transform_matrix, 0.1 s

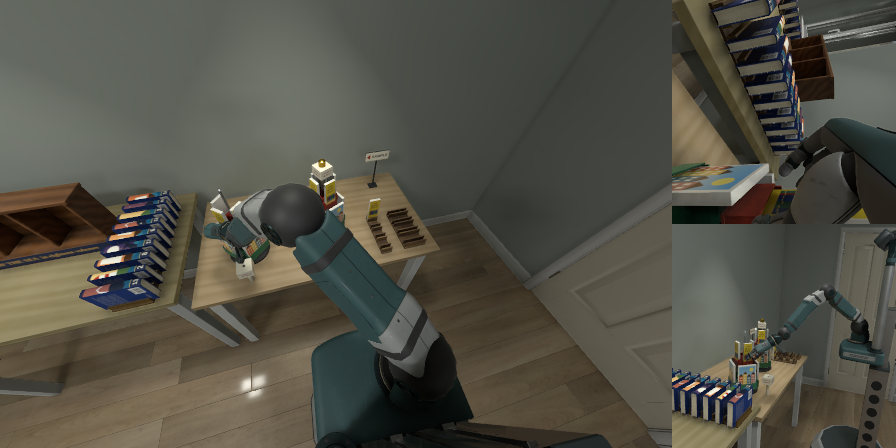R 579 487 218, 64 3 -77, 18 97 18, 30, tips 16 16 124, 16 78 126, 7 44 74. Base. Head -9 50. Camera 16 161 873, 63 -10 -77, -16 -99 0
matrix: -0.746 0.179 0.641 0.579 0.255 0.966 0.027 0.487 -0.615 0.184 -0.767 0.218; gripper: 0.030; thumb: 0.016 0.016 0.124; index: 0.016 0.078 0.126; middle: 0.007 0.044 0.074
base: 0.000 0.000 0.000
head: -0.158 0.878

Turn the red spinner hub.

matrix: -0.759 0.164 0.630 0.585 0.222 0.975 0.013 0.497 -0.612 0.149 -0.776 0.213; gripper: 0.031
head: -0.156 0.878
